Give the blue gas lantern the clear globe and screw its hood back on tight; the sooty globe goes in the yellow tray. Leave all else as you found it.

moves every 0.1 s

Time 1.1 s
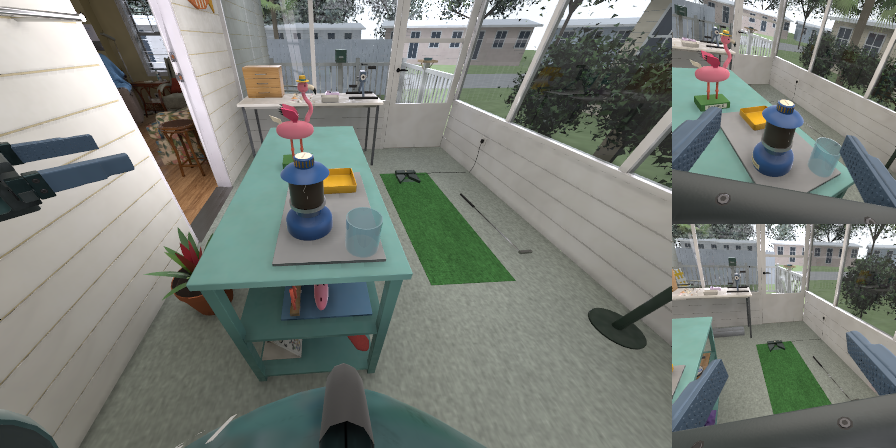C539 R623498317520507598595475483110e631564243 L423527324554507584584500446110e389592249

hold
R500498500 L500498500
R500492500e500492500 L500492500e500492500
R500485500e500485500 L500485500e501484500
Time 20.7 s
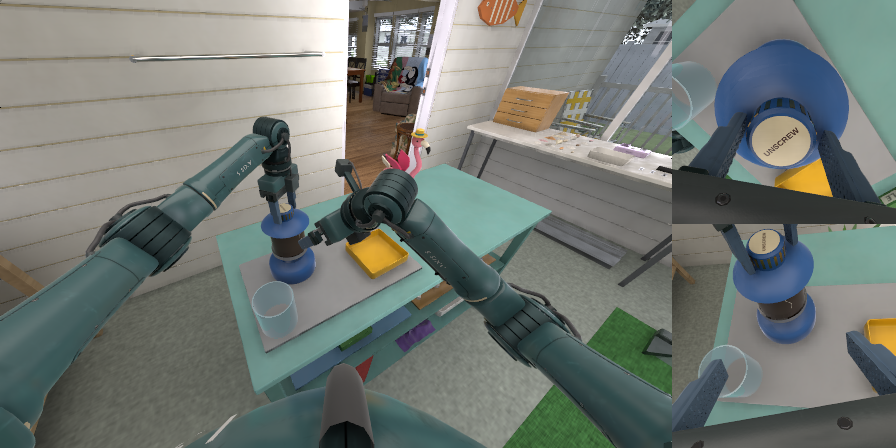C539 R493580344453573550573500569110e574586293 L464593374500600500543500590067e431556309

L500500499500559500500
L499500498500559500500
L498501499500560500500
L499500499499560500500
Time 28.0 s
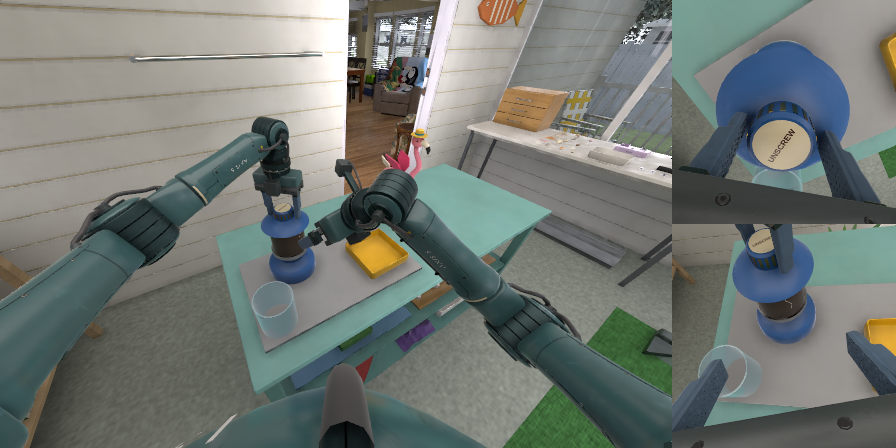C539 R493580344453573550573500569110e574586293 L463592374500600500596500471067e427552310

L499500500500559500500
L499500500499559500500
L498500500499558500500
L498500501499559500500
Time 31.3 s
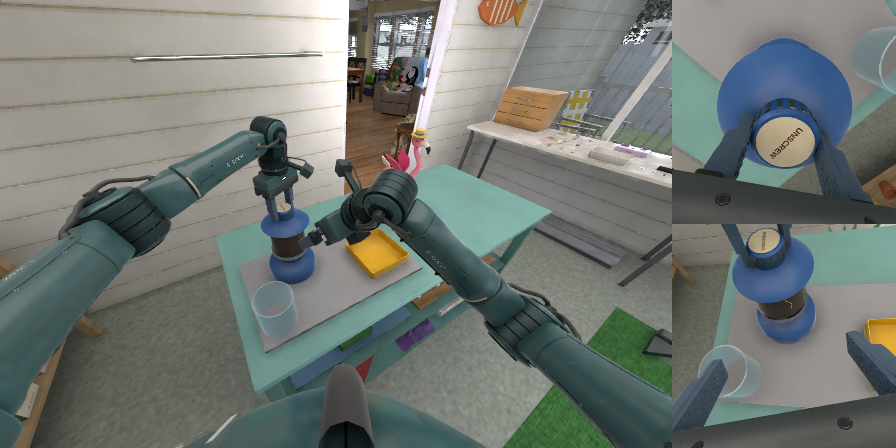C539 R493580344453573550573500569110e574586293 L462592374500600499463499407054e426548310

L502500498501442500500
L503500499501442500500
L503500499501441500500
L503500500502441500500
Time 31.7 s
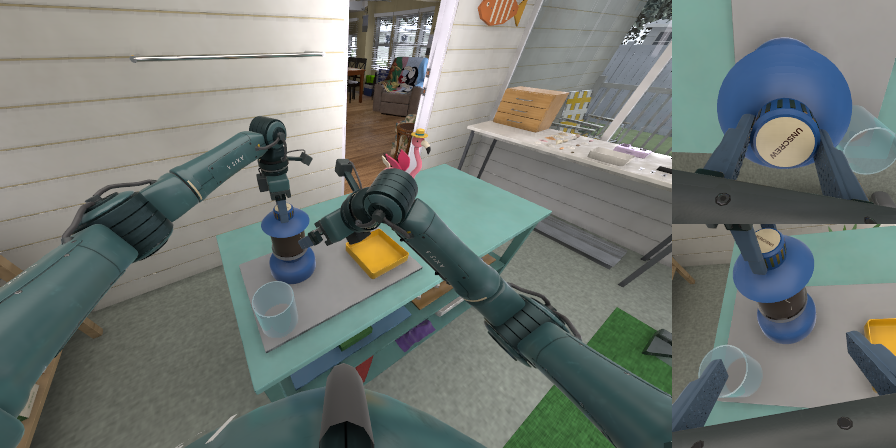C539 R493580344453573550573500569110e574586293 L462592374500600499546499411054e426549310

L504500500502441501500
L504500501502442501500
L504500502502442501500e505507500
L504501502502442501500
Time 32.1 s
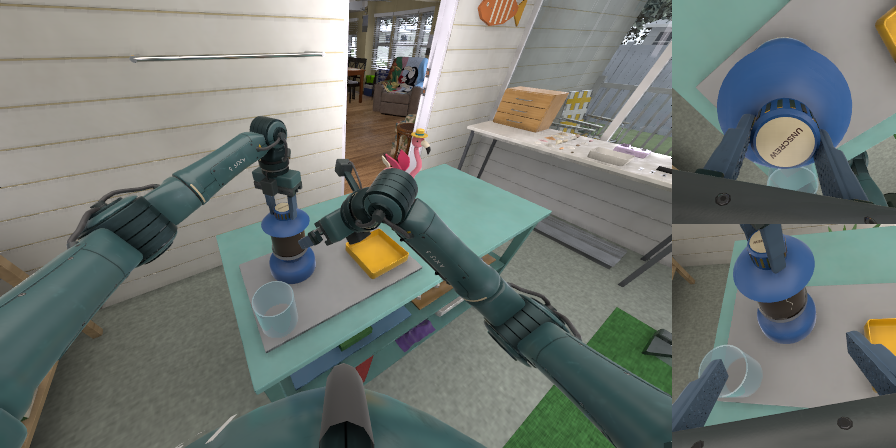C539 R493580345453573550573500569110e574585293 L463592373501600499597499476054e427551310

L503501503502442501500
L503500503502441501500
L503500504501441501500
L502500504501442501500
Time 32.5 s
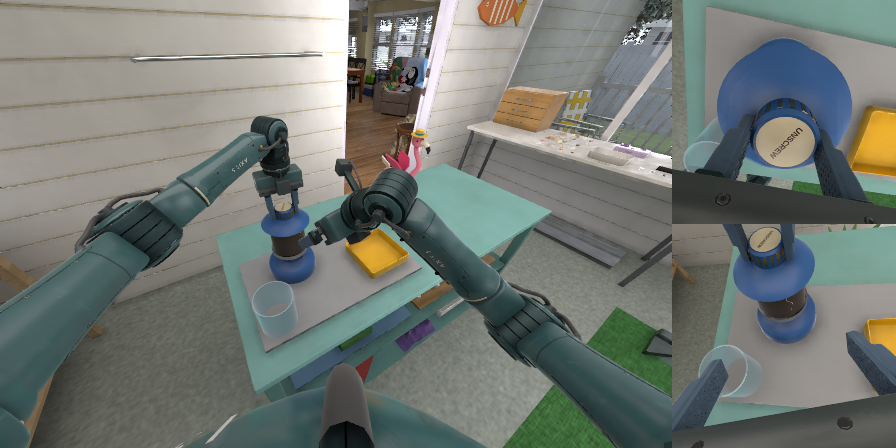C539 R493580345453573550573500569110e574586293 L463592374501600499582500558054e428553310

L502500504501442501500
L501500504501441501500
L500500504501441501500e508506500
L500500503501441501500
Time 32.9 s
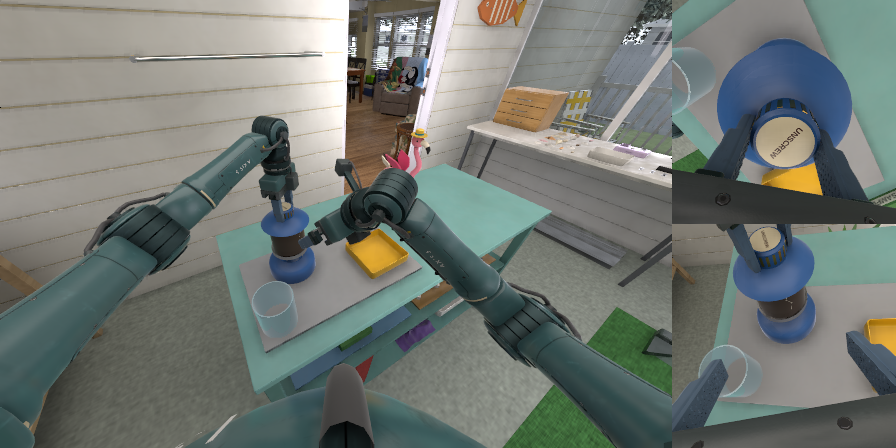C539 R493580344453573550573500569110e574586293 L463592374501600500510500599054e430555310

L500500503501448501500
L499500503500460501500
L499500503500475501513
L499500502500489501500
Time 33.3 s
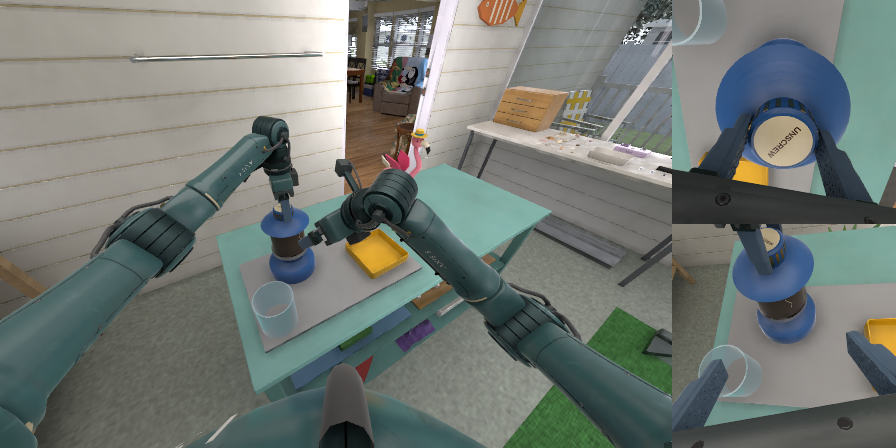C539 R493580344453573550573500569110e574586293 L463592375500600500460500592063e432557309

L500500501500497500500
hold
L500499499500508500500
L500500499500521501500
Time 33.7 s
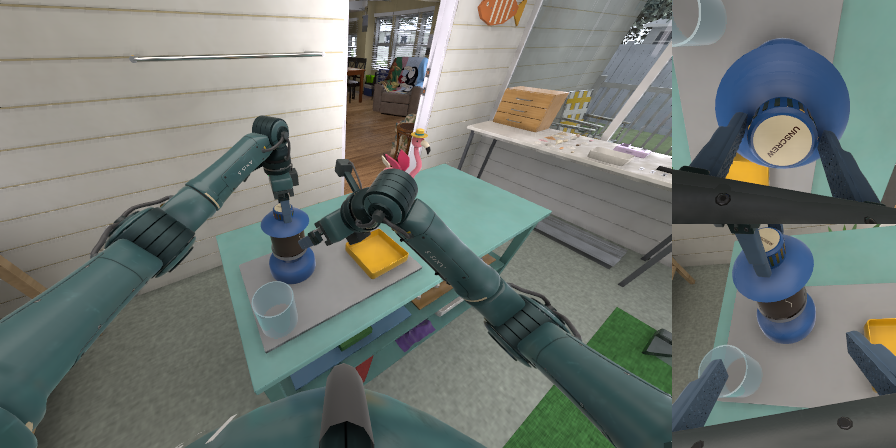C539 R493580344453573550573500569110e574586293 L463592375500600500467500594067e432556310

L501500500500535501500
L501500499500548500500
L500500499500556500500
L500500499499558500500
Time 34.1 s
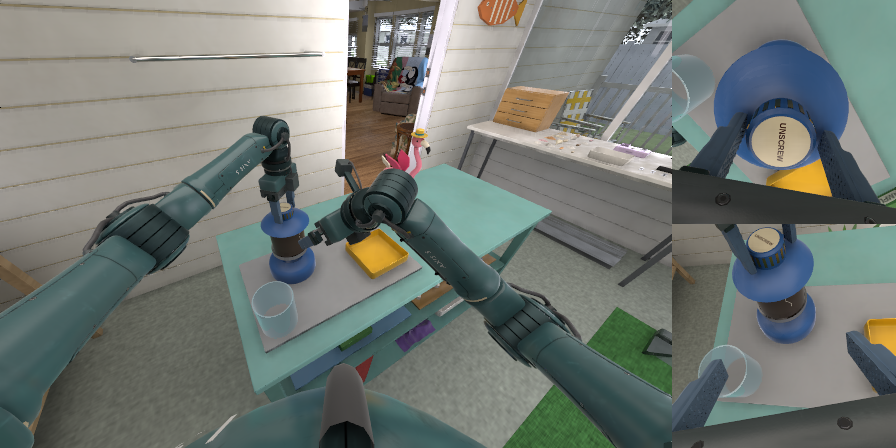C539 R493580344453573550573500569110e574586293 L463592374500600500536500593067e430555310

L500500499499558500500
L500500498500558500500
L499499498500559500500e495499499
L499500499499559500500
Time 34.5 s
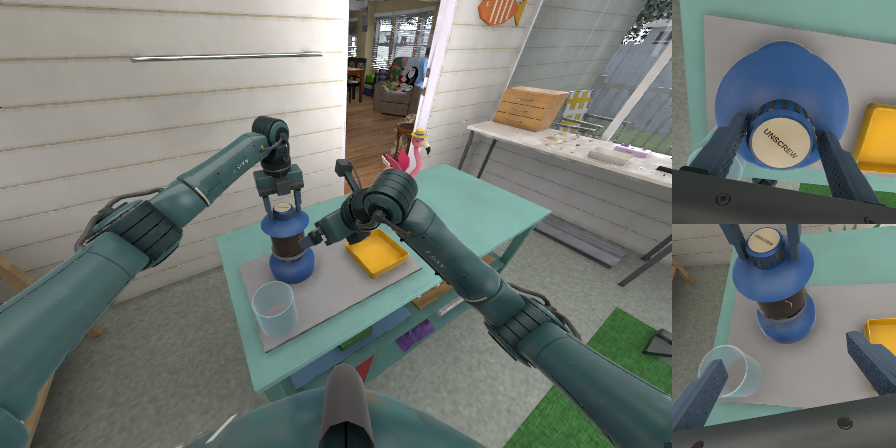C539 R493580344453573550573500569110e574586293 L463592374500600500594500534067e428553310

L499500499499558500500
L499500500500558500500
L498500500500559500500
L499500500500559500500
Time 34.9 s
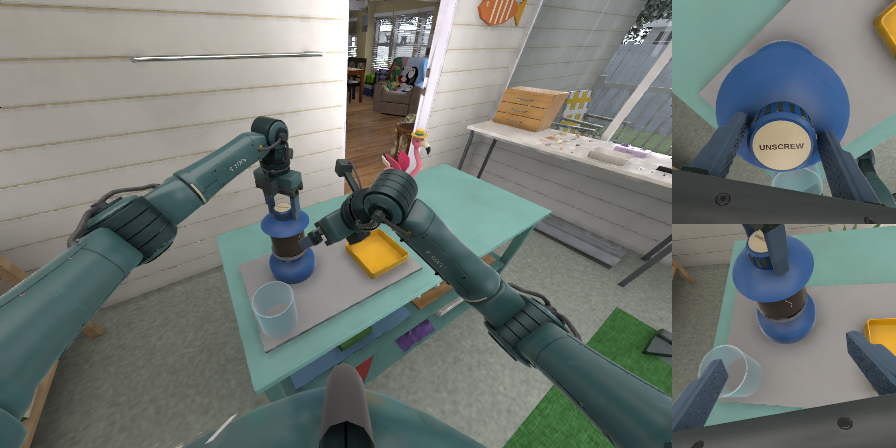C539 R493580344453573550573500569110e574586293 L463592374500600500588500452067e427551310

L499500500500558500500
L498500500500558500500
L498500501500559500500
L499500501499559501500
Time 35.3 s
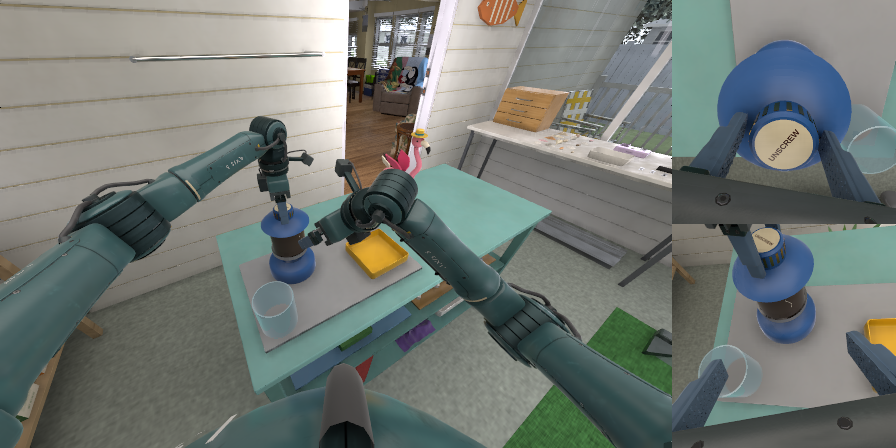C539 R493580344453573550573500569110e574586293 L462592374500600500521500402067e425549309

L500500501499558501500e503498501
L500500501500558500500
L500501501500559500500
L499500502499559500500
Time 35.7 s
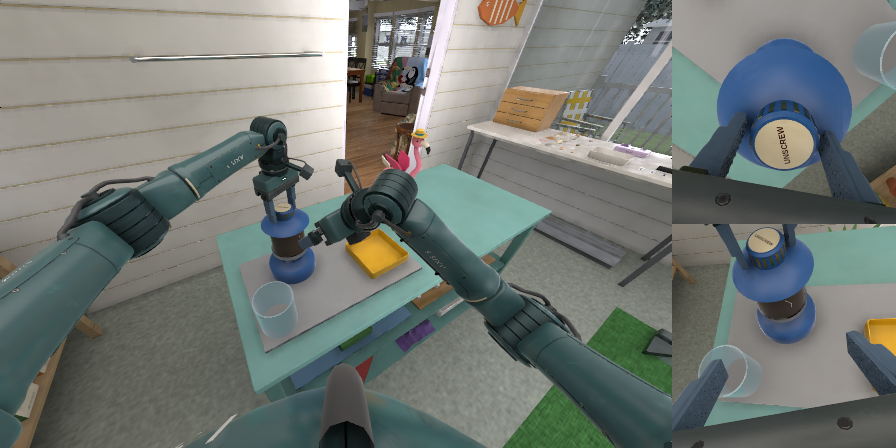C539 R493580344453573550573500569110e574586293 L462592374500600500441500420067e425548310

L501500502499558500500
L501500501500558500500
L501500500500552500500
L500500501500541500500
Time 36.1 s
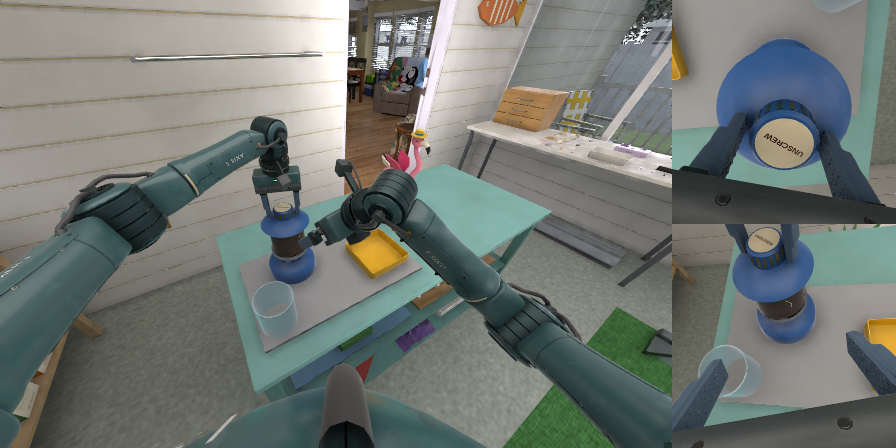C539 R493580344453573550573500569110e574586293 L462592375500600500401500485067e426546310

L501500501500526500500
L501500500500512501500
hold
hold
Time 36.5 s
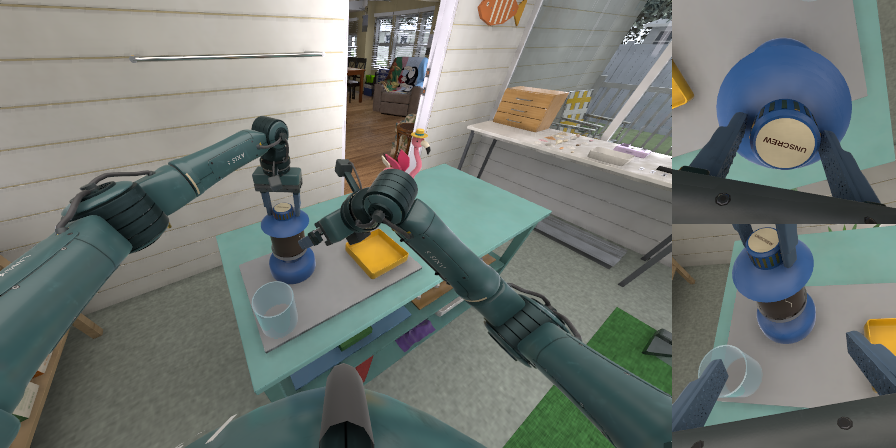C539 R493580344453573550573500569110e574586293 L463592375500600500400500502067e426546310

hold
L500500500500499500477
L500500501
hold
hold
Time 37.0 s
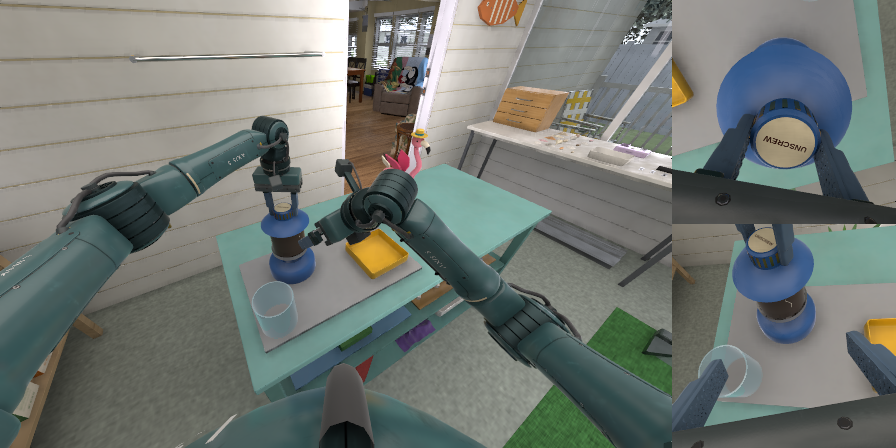C539 R493580344453573550573500569110e574586293 L463592375500600500400500501054e426545310

hold
hold
L499500500500493500500
L499500500500480499500
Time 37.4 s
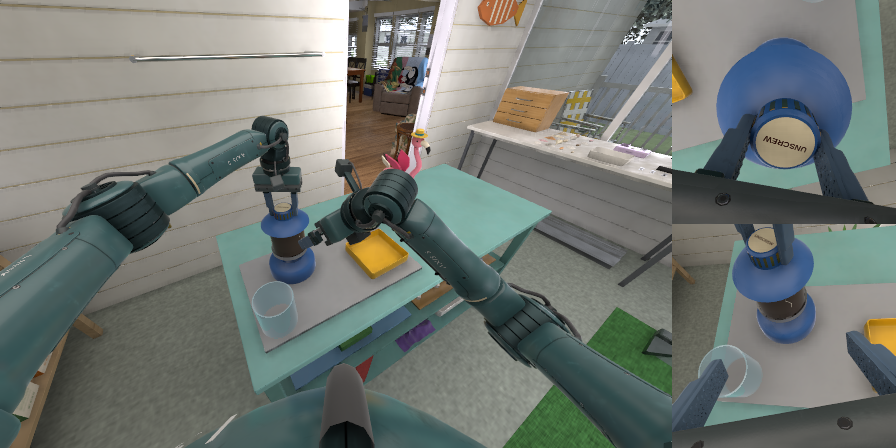C539 R493580344453573550573500569110e574586293 L462592375500600500400500494053e426546310

L499500500500465499500
L499500499500452499500
L499500499501444499500e498506499
L500500498501442499500
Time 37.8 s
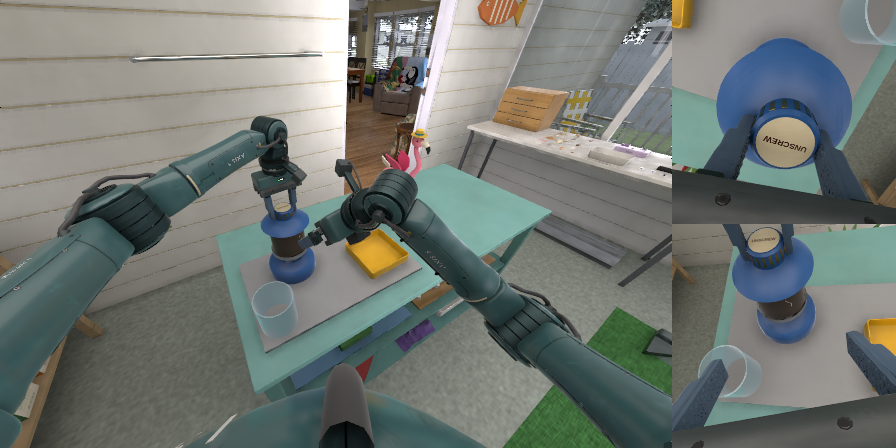C539 R493580344453573550573500569110e574586293 L462592375499600499429499430053e426547310

L501500498501442499500
L501500498501442500500
L502500499502442500500
L503500499502442500500
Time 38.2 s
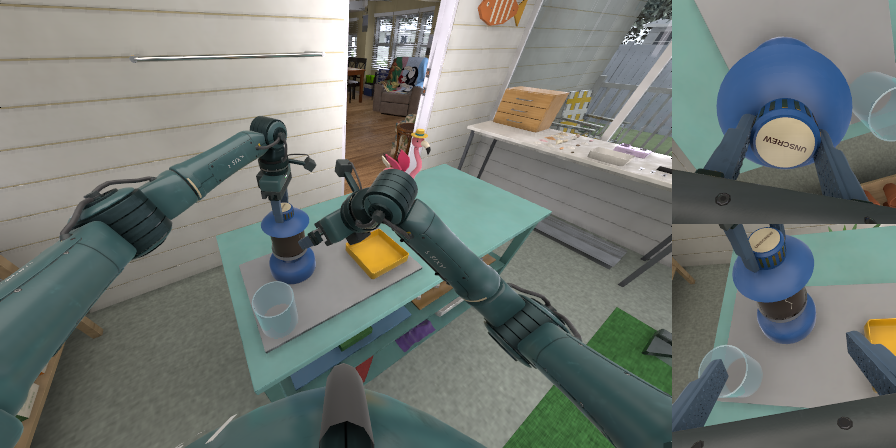C539 R493580344453573550573500569110e574586293 L462592374500600499506499400053e426548310

L503500499502442500500e500508499
L504500500502442500500
L504500500502441500500
L504500501502441500500
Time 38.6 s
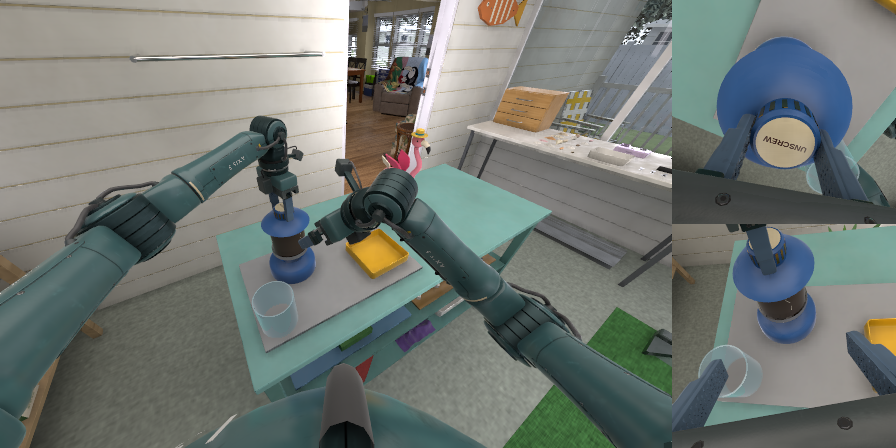C539 R493580344453573550573500569110e574586293 L462592373501600498579498439053e427550310

L504500502502442501500
L504500503502442501500
L503500503502442501500
L503500503502442501500
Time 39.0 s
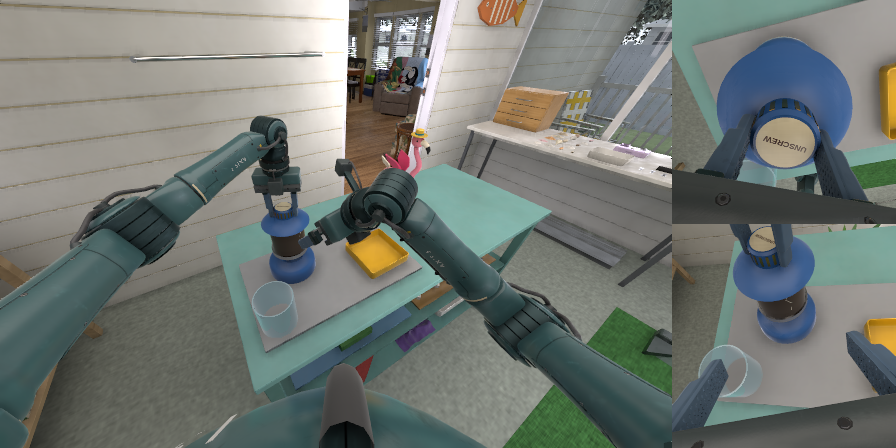C539 R493580345453573550573500569110e574586293 L463592373501600498598499519053e428552310

L502500504502442502500e507506500
L502500504502441502500
L501500503502441501500
L501500503501442501500
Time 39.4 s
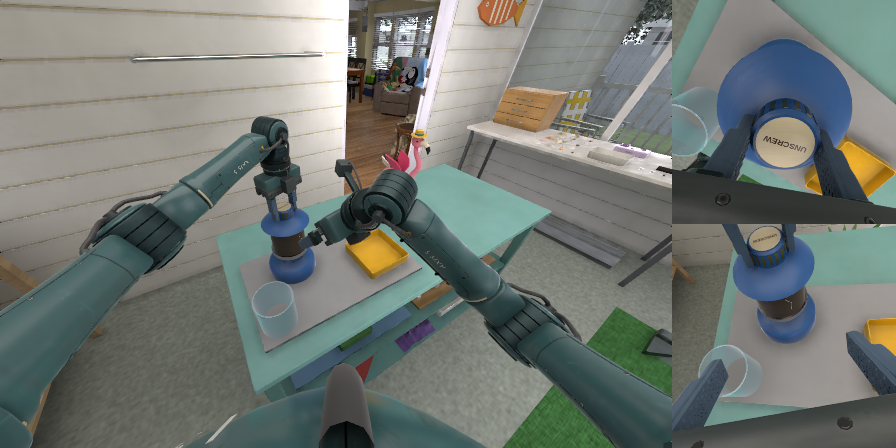C539 R493580344453573550573500569110e574586293 L463592374501600500550500587053e429555310

L500499504501442501500
L500499504501442501500
L499499503501448501500
L499499503501459500500
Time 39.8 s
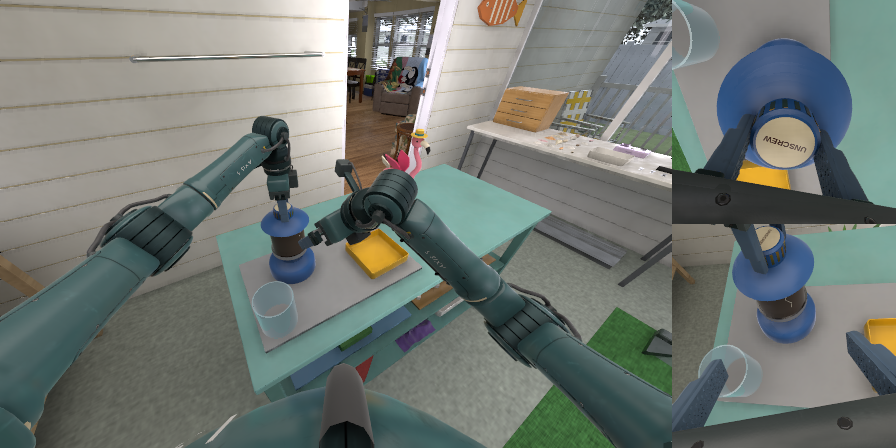C539 R493580344453573550573500569110e574586293 L463592375500600500474500597053e431556310

L499499502500474500514
L500499502500489500500
hold
hold
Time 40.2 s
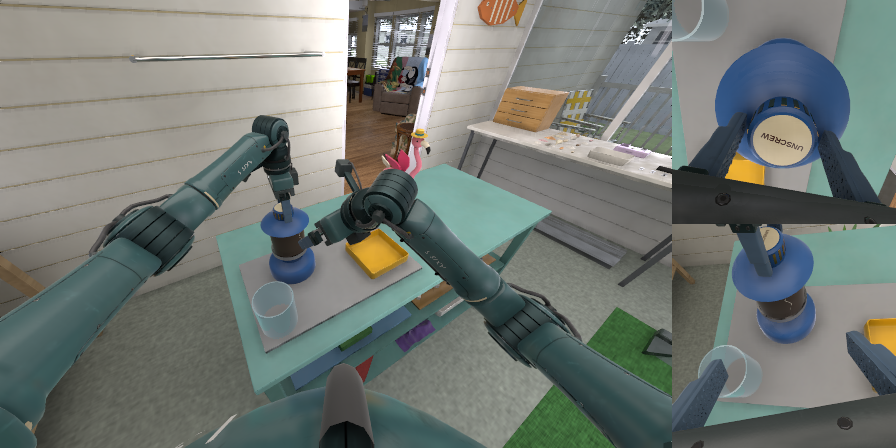C539 R493580344453573550573500569110e574586293 L463592375500600500459500591067e432556310

L500500500500507500500
L500500500500520500500
L500500500500535501500
L500500499500548501500e498499500
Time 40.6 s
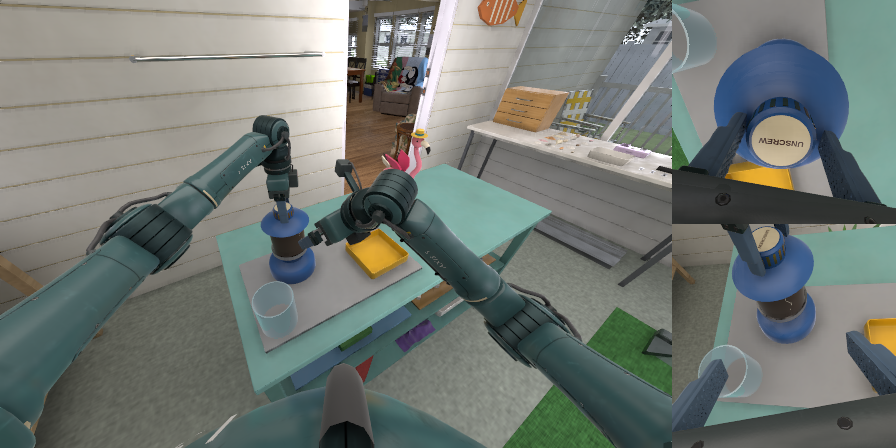C539 R493580344453573550573500569110e574586293 L463592375500600500494500600067e431555310

L501500498500556500500
L500501498499559500500
L499500499500559500500
L499500499500559500500
